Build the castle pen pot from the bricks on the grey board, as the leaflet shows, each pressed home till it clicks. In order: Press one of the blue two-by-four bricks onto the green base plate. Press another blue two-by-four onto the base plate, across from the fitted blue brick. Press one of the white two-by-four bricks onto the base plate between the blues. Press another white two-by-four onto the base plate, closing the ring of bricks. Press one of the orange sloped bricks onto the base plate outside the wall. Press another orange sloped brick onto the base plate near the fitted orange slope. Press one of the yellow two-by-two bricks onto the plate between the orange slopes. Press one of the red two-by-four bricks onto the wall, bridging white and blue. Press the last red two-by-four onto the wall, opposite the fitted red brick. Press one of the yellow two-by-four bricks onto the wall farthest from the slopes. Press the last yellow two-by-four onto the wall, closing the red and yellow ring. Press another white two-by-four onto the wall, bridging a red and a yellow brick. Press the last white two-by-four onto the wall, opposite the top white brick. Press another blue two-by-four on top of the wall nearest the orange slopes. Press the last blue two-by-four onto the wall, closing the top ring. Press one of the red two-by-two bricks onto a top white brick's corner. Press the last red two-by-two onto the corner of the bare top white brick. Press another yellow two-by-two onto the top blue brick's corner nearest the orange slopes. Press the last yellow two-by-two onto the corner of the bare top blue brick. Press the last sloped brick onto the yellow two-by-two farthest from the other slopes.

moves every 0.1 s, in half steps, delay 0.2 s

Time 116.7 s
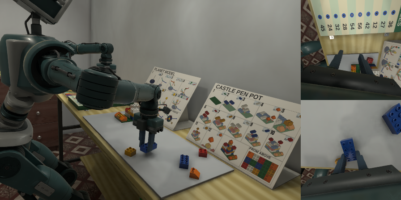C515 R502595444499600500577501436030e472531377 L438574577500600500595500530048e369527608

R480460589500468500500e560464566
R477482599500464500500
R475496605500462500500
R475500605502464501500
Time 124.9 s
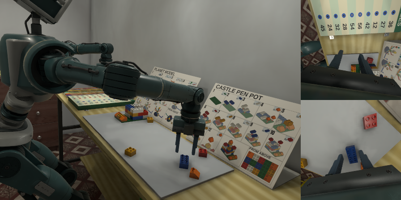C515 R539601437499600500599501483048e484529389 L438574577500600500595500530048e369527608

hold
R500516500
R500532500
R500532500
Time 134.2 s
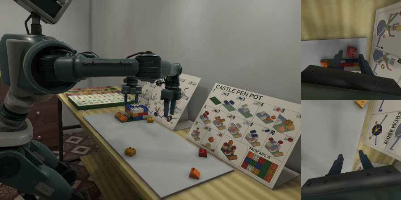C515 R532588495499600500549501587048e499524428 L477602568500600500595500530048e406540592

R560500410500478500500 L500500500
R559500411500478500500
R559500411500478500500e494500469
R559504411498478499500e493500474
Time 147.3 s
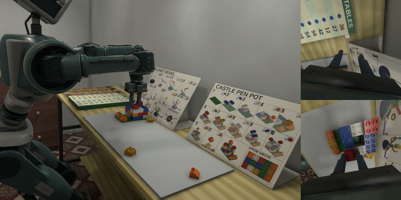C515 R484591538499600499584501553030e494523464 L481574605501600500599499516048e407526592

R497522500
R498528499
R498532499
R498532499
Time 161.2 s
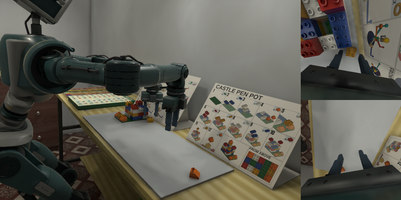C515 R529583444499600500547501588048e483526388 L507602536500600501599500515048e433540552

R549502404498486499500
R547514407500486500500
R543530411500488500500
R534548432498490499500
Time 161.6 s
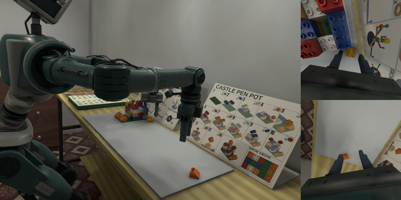C515 R538584426499600500539501592048e478528383 L507602536500600500599500515048e433540552

R523562455498494499500
R513560477
R506550489500498500500
R501536496e505498504
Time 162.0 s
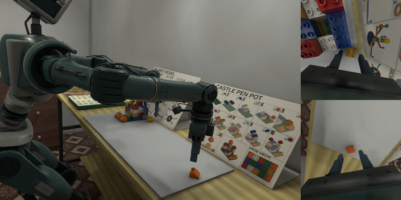C515 R544596416498600500534501594048e478530382 L507602536500600501599500515048e433540552

R500524500
R502512501
hold
R500500500
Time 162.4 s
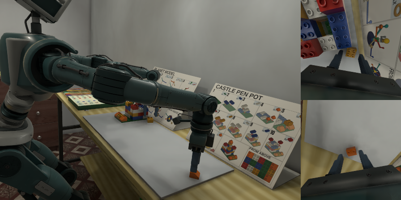C515 R544602415498600500533501594048e479530383 L507602536500600501599500515048e433539551

hold
L500502500
L500516500
L500530500
L501528498
L500520500
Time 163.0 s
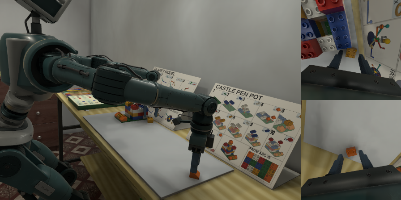C515 R544602415499600500533501594048e479530383 L507604536500600500599500515048e433541550

L500510500
hold
hold
hold
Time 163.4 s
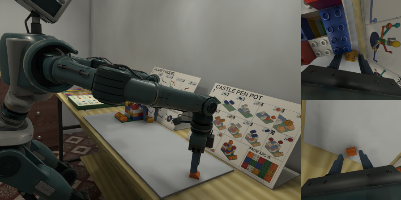C515 R544602415499600500533501594048e479530383 L507608536500600500599500515048e433542549

L500500500500500500460
L500500500500500500460
L500500500500500500460
L500500500500500500465
hold
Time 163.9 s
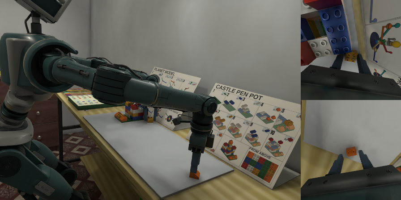C515 R544602415499600500533501594048e479530383 L507608536500600501599500515031e433542549

hold
L500490500
L500472500
L499450502501498498500
L497430503500496500500
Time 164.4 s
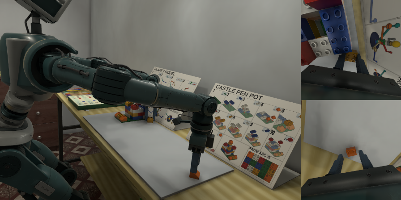C515 R544602415498600500533501594048e479530383 L507605536500600501599500515030e433541550

L492418509500488500500
L485416516500480500500e489454542
L478434524500472500500
L476462530499466502500
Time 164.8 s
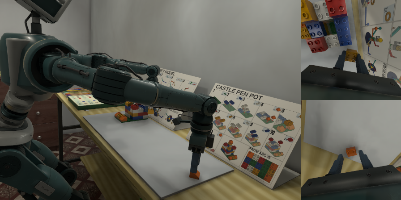C515 R544602415498600500533501594048e479531383 L505589538501600501597498523030e432533558

L477488528497468500500
L477504525499472502500
L482512519500476500500
L489516514500482500500
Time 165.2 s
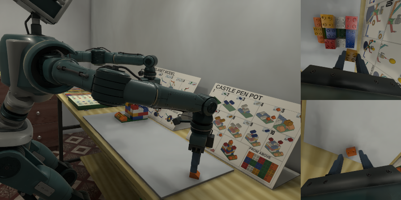C515 R544602415499600500533501594048e479531383 L500584544501600500589499545030e428531567

L492518509500490500500
L496518505
L499514502
hold
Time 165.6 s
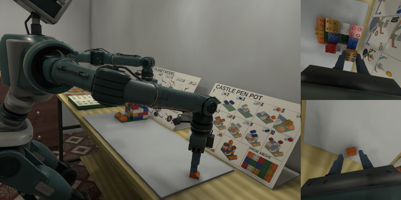C515 R544602415499600500533501594048e479531383 L498588546501600500585499553030e426533570

L500502500
hold
hold
hold
hold
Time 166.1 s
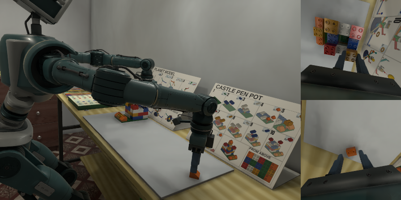C515 R544602415498600500533501594048e479531383 L498589546501600500585499553030e426534570

hold
R499514502e504496501 L500506500500498500500
R499528504498500499500e506498505 L499512502
R500530503e506502505 L499514502
R500520500e503504503 L500512500
R501508498 L501514498
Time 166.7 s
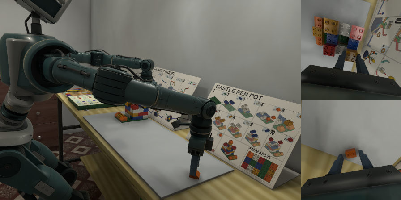C515 R544607416499600499533501594048e479531384 L498591547501600500584499553030e426534570

L500522500
R500502500 L500530500
L500532500
L500534500
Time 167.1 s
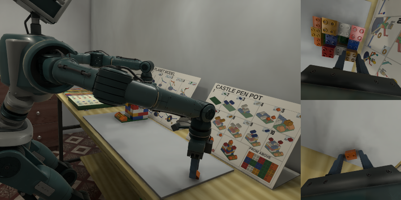C515 R544607415499600499533501594048e480531384 L498592547501600501585499553030e426535570

L500532500
L500518500
L500504500
L500500500
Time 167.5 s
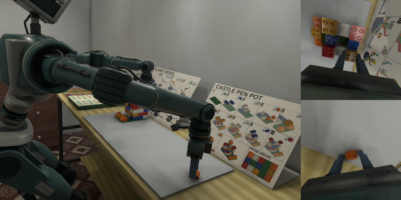C515 R544607415499600499533501594048e480531384 L498592547501600501585499553030e426535569

hold
hold
hold
R500500500500500500460 L500500500500500500518
R500500500500500500460
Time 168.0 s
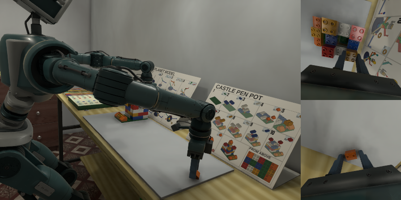C515 R544607416499600499533501594048e480531384 L498592547501600501585499553030e426535570

R500500500500500500460
R500502500500500500465
hold
hold
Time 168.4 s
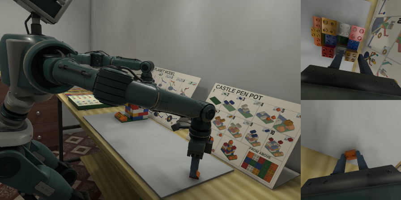C515 R544607416499600499533501594030e480531384 L498592547501600501585499553048e426535570

R500498500 L501498498
R500482500 L500482500
R499462502 L498462499e500474503
R497438507502504501500e497496495 L494438501e498462506
R495420516502508501500e493486492 L489422504500502500500e492458509
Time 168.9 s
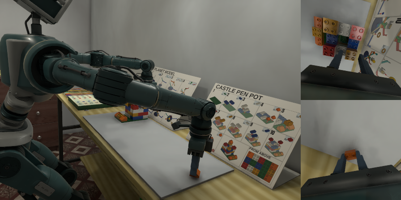C515 R544602416499600499534501594030e479531383 L498586546501600501584499553048e426533570

R488410531500514500500 L473414512500510500500e480454528
R483412550500524500500 L452418521500516500500e469460545
R475436572500536500500 L428440532500522500500e449474567
R467462592500544500500 L413466538499526502500
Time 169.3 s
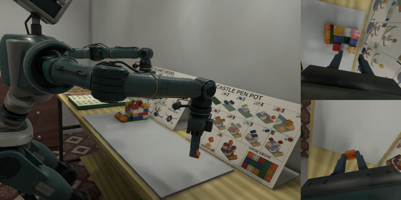C515 R541585422499600500544501590030e478528383 L492571549501600501588499548048e422524576

R464484602500548500500 L403486540499530502500
R465496605500552500500 L401498541500532503500
R463502604502552501500 L399504542500532503500
R463500604502552501500e531486545 L402504542499530502500
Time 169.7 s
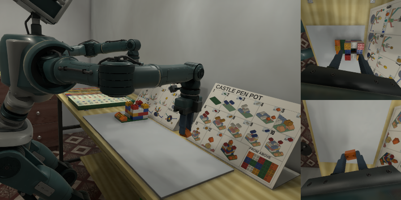C515 R534580443499600499572501570030e483526389 L473566557501600501596499528048e406523592

R463500606502552501500e535484556 L402502542500530500500
R465500605500552500500e532480559 L402502542500530500500
R463502604500552500500 L401502541500530503500
R463500604501552498500 L401502541500530503500
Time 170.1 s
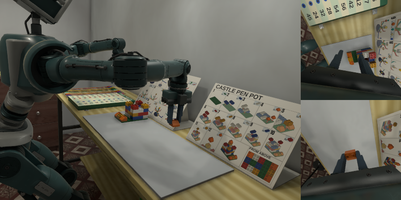C515 R527580465499600499592501538030e490522400 L452566567502600501600498506048e387525604

R463500604501552498500 L412504537500528503500
R465500605502552501500 L424508531499524502500e415504514
R465500605502552501500 L442508525499520502500
R463500604500552500500 L457510519499514502500
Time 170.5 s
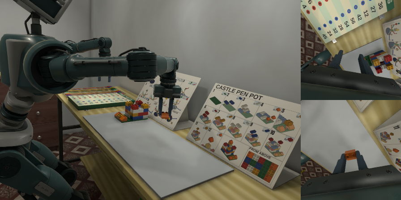C515 R519580488499600499600501501030e496520417 L433567575501600500599499486048e367527609

R463500604500552500500 L473514512500508503500
R465500605500552500500e502486597 L487516507502504501500
R465500605501552498500
R466498603501550498500
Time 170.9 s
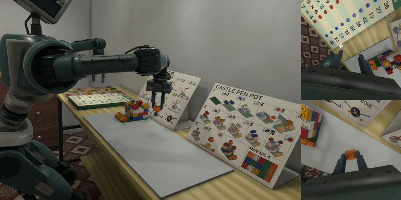C515 R510581513499600499591500459030e499518437 L426570578500600501598500479048e359528609

R465500605500550500500
R465502601500550500500
R469502590501544498500
R473504576501538498500
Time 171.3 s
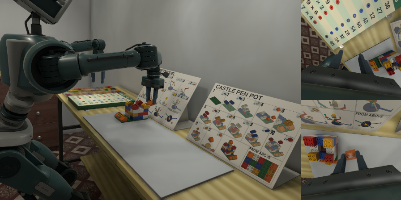C515 R502581535499600499570500428030e495517459 L426570578500600501598500479048e359528609

R481508556503528500500
R486510543503520500500
R493510525500512500500
R496512512
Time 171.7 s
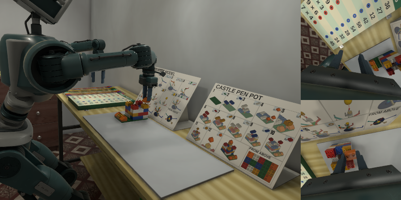C515 R499582546499600500556500417030e490519472 L426570578500600501598500479048e359528609

R500510503500502500500
hold
R501502498
hold
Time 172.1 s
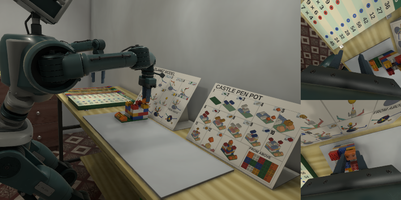C515 R498584547499600499553500415030e490520473 L426570578500600501598500479048e359528609

hold
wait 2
R498504499
R497510497
R498512499
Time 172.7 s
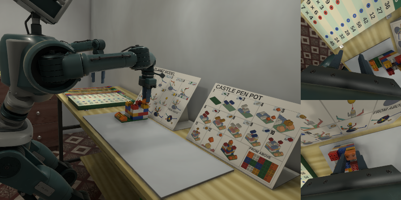C515 R498585547499600499553500415030e490520473 L426570578500600501598500479048e359528609

R500512500
R500518500
R500524500
R500532500500500500500 L500502500
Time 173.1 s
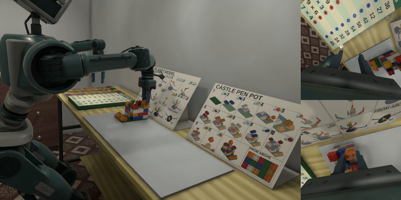C515 R498586547500600500553500415030e490521473 L426570577500600501598500479048e359528609

R500534500
R500536500
R500534500
R500520500
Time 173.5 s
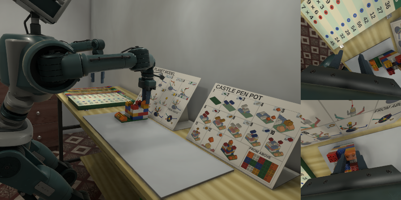C515 R498587547500600500553500415030e490522473 L426570577500600501598500479048e359528609

R500506500
R498502499
hold
hold
R499502502
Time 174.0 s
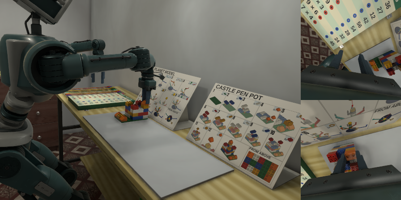C515 R498587547500600500553500415030e490522473 L426570578500600501598500479048e359528609

R499502502500500500530
hold
hold
hold
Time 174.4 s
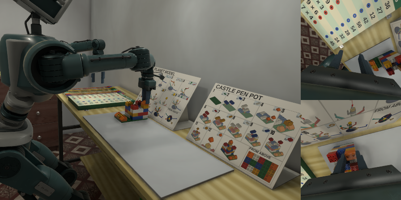C515 R498587547499600500553500415039e490522473 L426570578500600501598500479048e359528609

hold
hold
R500496500
R501480498
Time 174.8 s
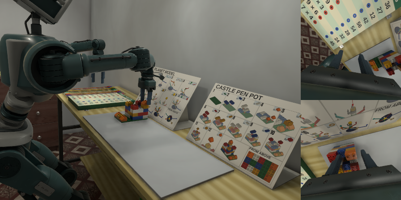C515 R498587547500600500553500415060e490522473 L426570578500600501598500479048e359528609

R501460496
R500436490
R500424477
R503432451
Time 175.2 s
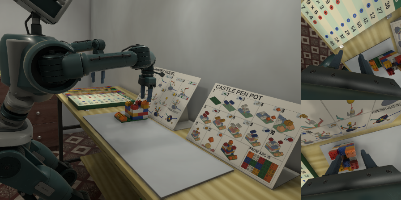C515 R498579546500600500553500415060e490518472 L426570578500600501598500479048e359528609

R504448424
R508474404e525472405
R508492394
R506500400
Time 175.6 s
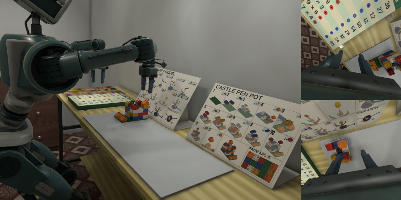C515 R499567531500600500553500415060e494510456 L426570577500600501598500479048e359528609

R506502413
R505502433
R505500453
R502500476
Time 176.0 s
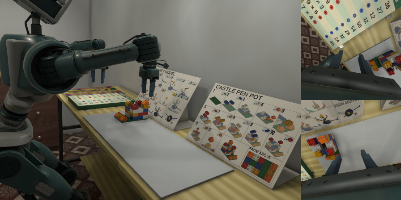C515 R500567513500600500553500415060e497510437 L426570577500600501598500479048e359528609

R501502493
hold
hold
hold
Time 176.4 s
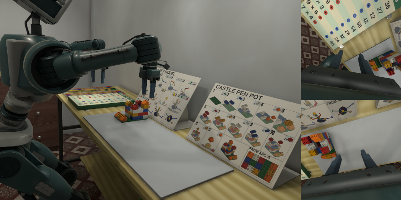C515 R500567510500600500553500415060e497510434 L426570578500600501598500479048e359528609

hold
hold
hold
hold
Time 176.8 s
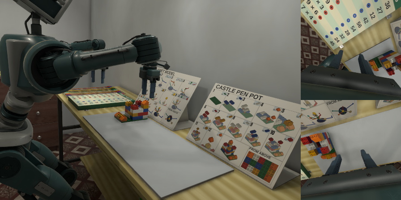C515 R500567510500600500553500415060e497510435 L426570578500600501598500479048e359528609

hold
hold
hold
hold
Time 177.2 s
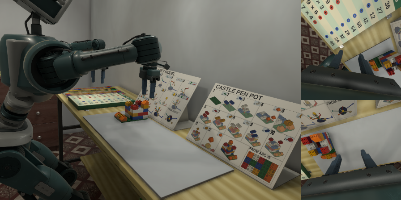C515 R500567510500600500553500415060e497510435 L426570578500600501598500479048e359528609

done
